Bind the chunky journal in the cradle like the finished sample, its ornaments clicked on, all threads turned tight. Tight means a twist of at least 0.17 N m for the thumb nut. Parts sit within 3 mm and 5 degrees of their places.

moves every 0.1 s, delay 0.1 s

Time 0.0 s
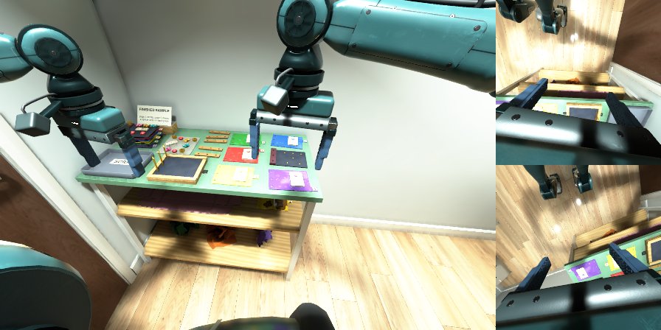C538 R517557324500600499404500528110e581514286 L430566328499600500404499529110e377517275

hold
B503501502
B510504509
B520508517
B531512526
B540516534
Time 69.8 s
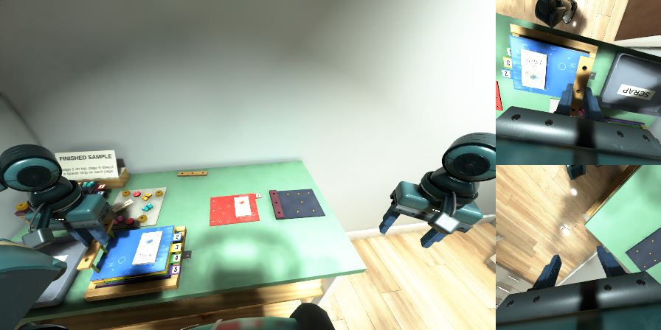C538 R585598309500600500410500543068e628536248 L414604308500600500401500488021e369533250

L500508500
L500508500
L500506500
L500504500
hold
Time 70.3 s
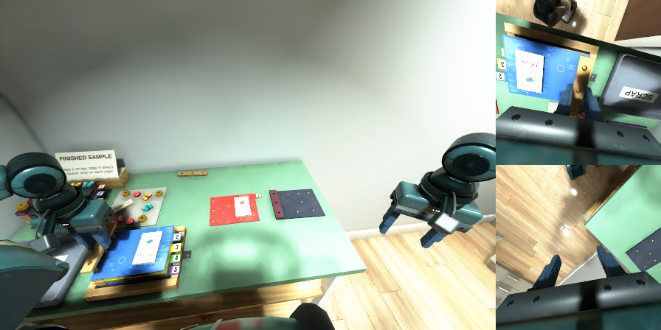C538 R585598309500600500410500543068e627536248 L414607309500600500401500488021e369533252

hold
L500500500
L500498500
hold
L501500500
L501502500
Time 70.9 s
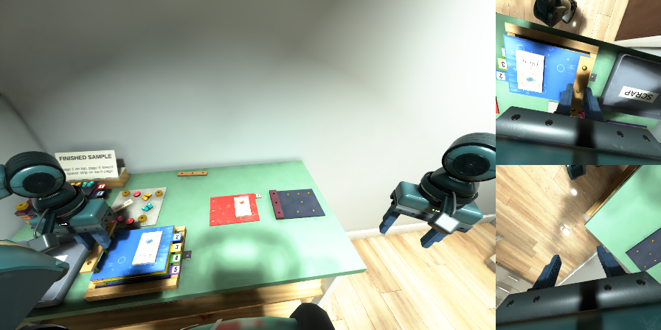C538 R585598309500600500410500543068e627536248 L414606308500600500401500488021e369533251

L500504500
hold
hold
hold
L500507500
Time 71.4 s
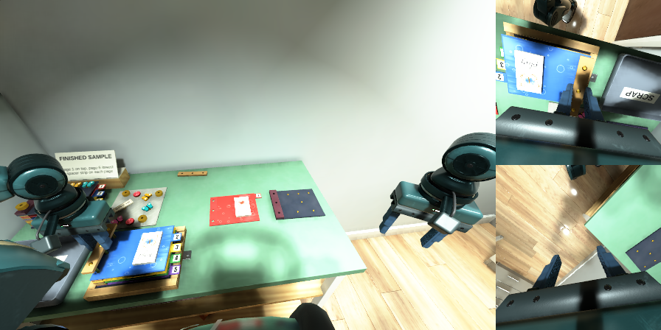C538 R585598309500600500410500543068e628536248 L414608308500600500401500488021e369533252

L499513500
L499514500
L499511500
L499509500
L500507500500501501517
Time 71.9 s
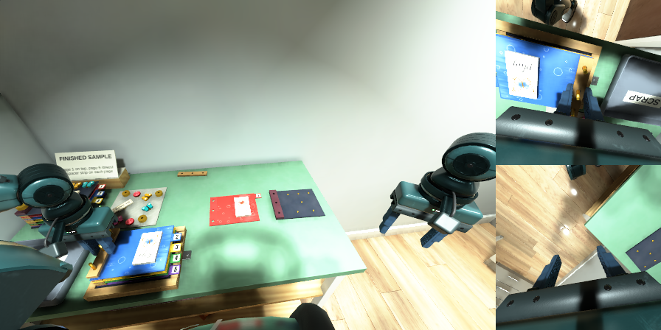C538 R585598309500600500410500543068e627536248 L414613308501600500401501488021e369533253

L500504500
hold
L500500500
L500498500
L500490502
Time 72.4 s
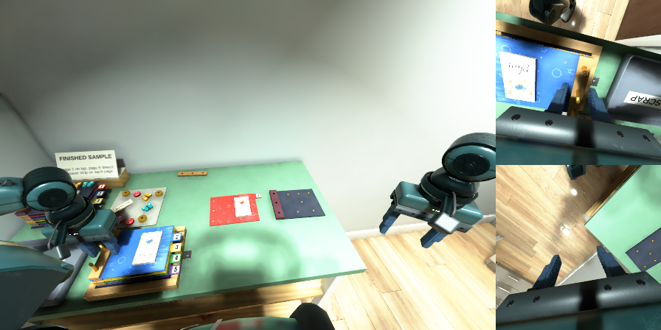C538 R585598309500600500410500543068e627536248 L414614308500600500401500488038e369533254

L501480505500499500530
L505473513
L511472521
L526482526
L540495526
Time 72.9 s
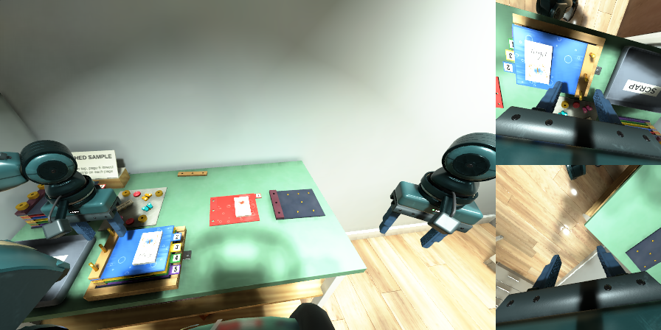C538 R585598309500600500410500543068e628536248 L417603315500600500401500487064e369535257

L548502525
L548503525500500499500
L548503524
L548503525
L548503524500499500500e534518550
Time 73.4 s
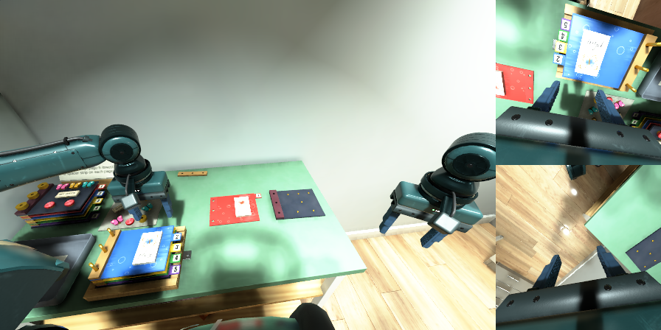C538 R585598309500600500410500543068e628536248 L444604330500600500401500488068e380550291

L548503525
L547503524
L547506524
L546509524
L546511524
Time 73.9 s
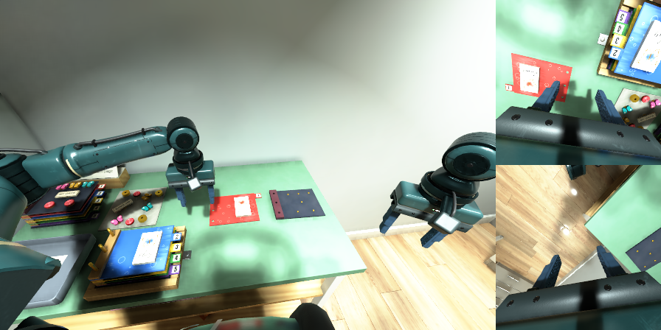C538 R585598309500600500410500543068e627536248 L469606343500600500401500487068e401558312

L545513523
L544515523500499500500
L540516521
L535515518
L525512514
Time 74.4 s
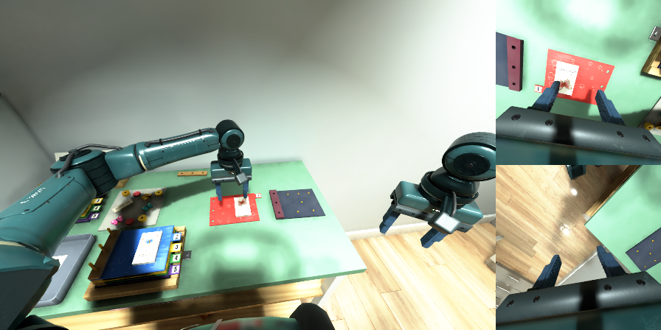C538 R585598309500600500410500543068e627536248 L490613353499600499401499486068e420562321

L516508509
L507505504e506498502
L502502501
hold
L500500500
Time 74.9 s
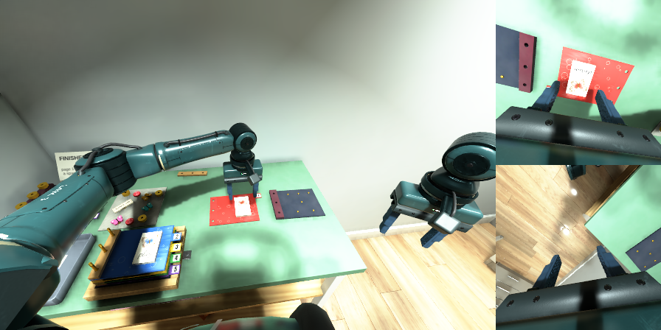C538 R585598309500600500410500543068e627536248 L496616357500600500401500486068e429563324

L500501500
L499509499
L499517497500501500500
L499520497500502500500
L499519499
L499517499
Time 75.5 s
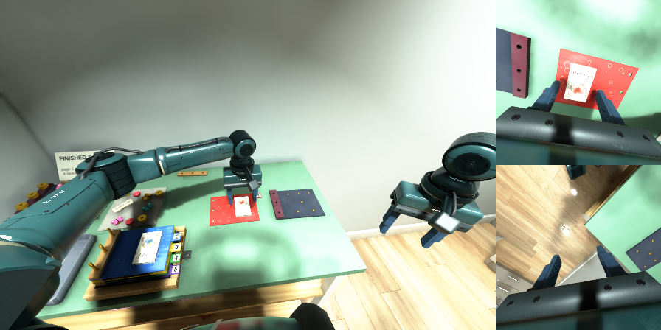C538 R585598309500600500410500543068e628536248 L495622356500600500401500488068e428566323

L500514499
L500508500
L500503500
hold
L500500500500500500469
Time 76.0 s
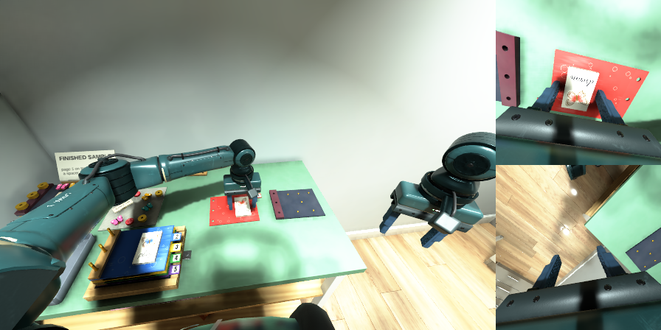C538 R585598309500600500410500543068e628536248 L495627356500600500401500488068e428568322

hold
hold
hold
hold
hold
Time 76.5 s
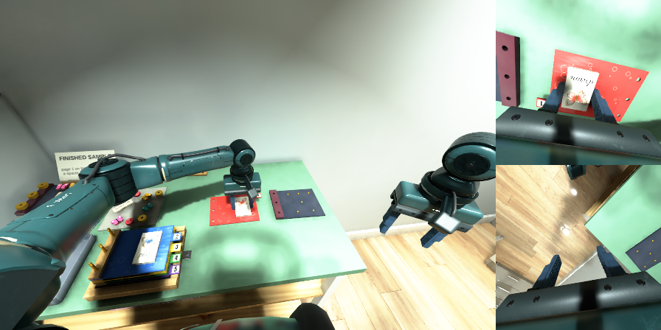C538 R585598309500600500410500543068e628536248 L495627356500600500401500488049e428568322

L500498500
L500491500
L500482500
L498472498
L494464494
L487460488
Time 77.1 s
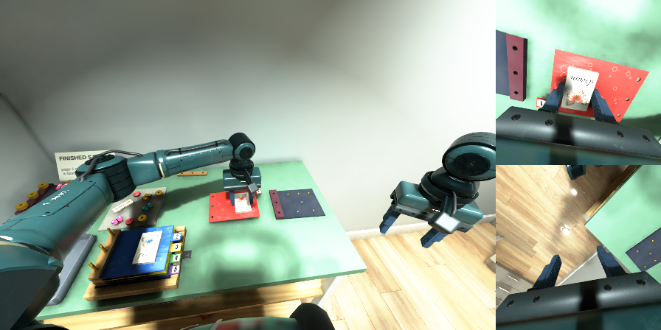C538 R585598309500600500410500543068e627536248 L495620355500600500401500488049e427566323

L479461482500500500500e474482496
L472468475
L467476470
L464485467
L462492466
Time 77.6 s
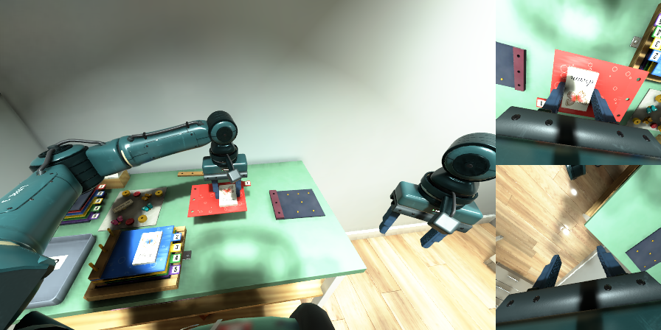C538 R585598309500600500410500543068e628536248 L481602343500600501401500488049e409558317

L462497465
L462499465
L461500464
L462500466500500500500
L465500468
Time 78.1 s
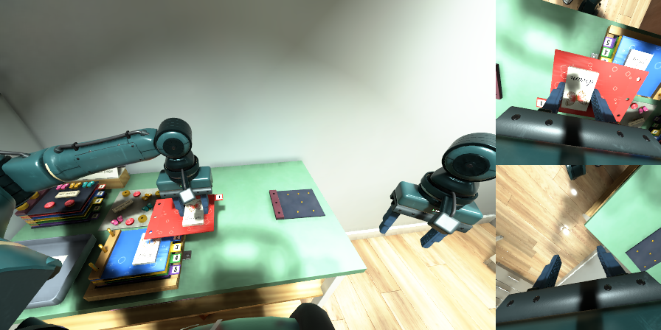C538 R585598309500600500410500543068e627536248 L461600324500600501401500488049e387554300

L469500472
L477500479
L485500486
L492500493
hold
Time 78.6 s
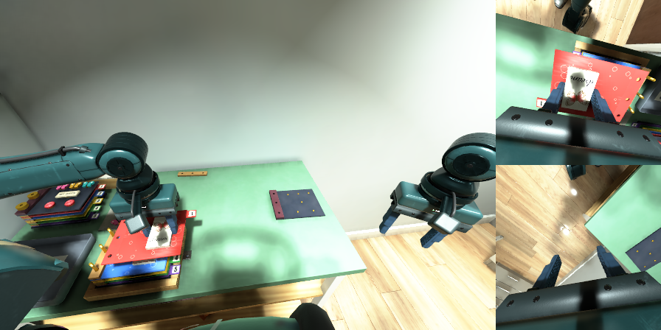C538 R585598309500600500410500543068e628536248 L449601313500600500401500488049e378549288

hold
hold
L494500500
L486501499
L481501498
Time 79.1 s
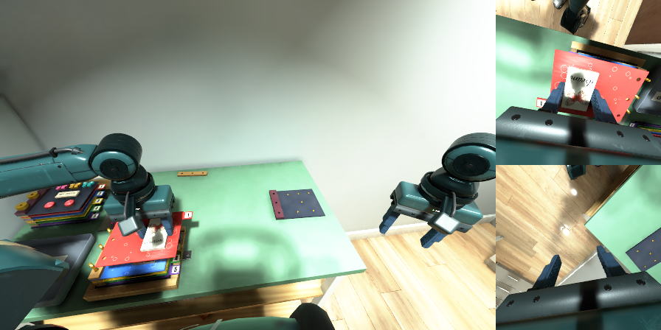C538 R585598309500600500410500543068e627536248 L445601312500600500401500488049e376547284

L479502498
L483504499
L489506499
L495506500
L498506500
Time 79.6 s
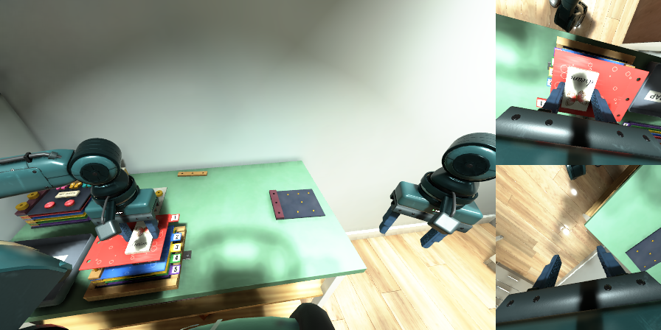C538 R585598309500600500410500543068e628536248 L438603312500600500401500488049e373543276

L500507500
L500508500
L500508500
L500506500
hold
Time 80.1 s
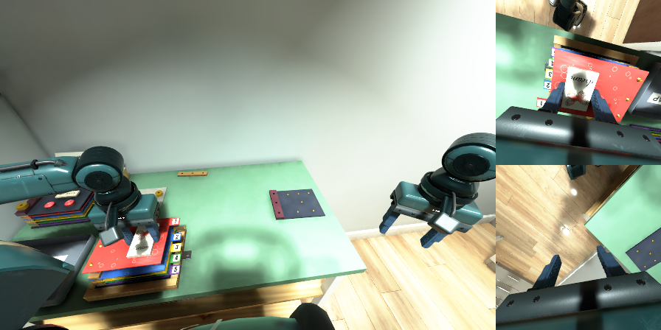C538 R585598309500600500410500543068e627536248 L438606312500600500401499488049e373544276

L501502500
hold
hold
L501499501
L501496501
L501497500
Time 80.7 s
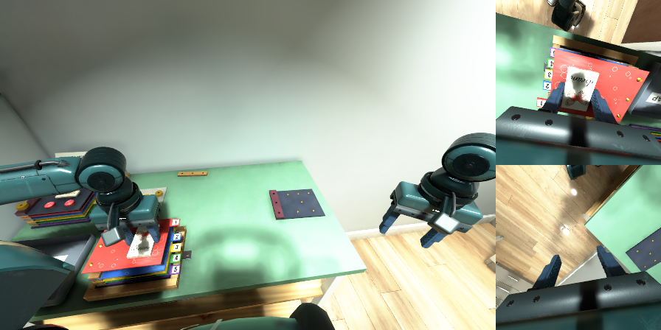C538 R585598309500600500410500543068e628536248 L438606312500600500401500488049e373544276

hold
L500503500
L500505500
hold
hold
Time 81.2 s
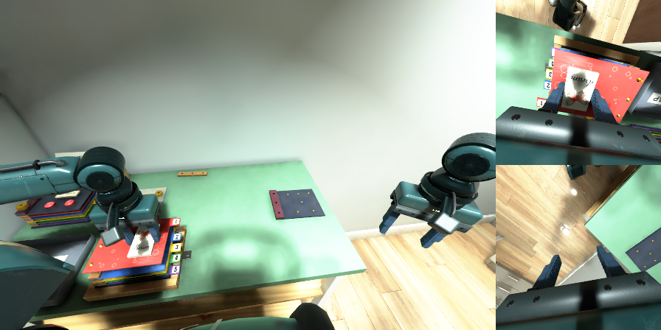C538 R585598309500600500410500543068e627536248 L438607312499600500401499488049e373544277

hold
L500498500
L499496500
hold
L500500500
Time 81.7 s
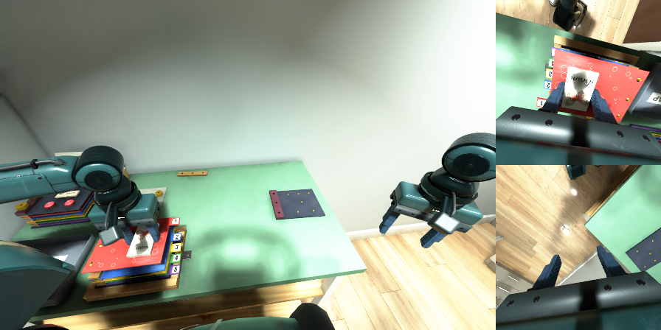C538 R585598309500600500410500543068e628536248 L438606312500600500401500488049e373543276

L500503500
L500505500
hold
hold
hold
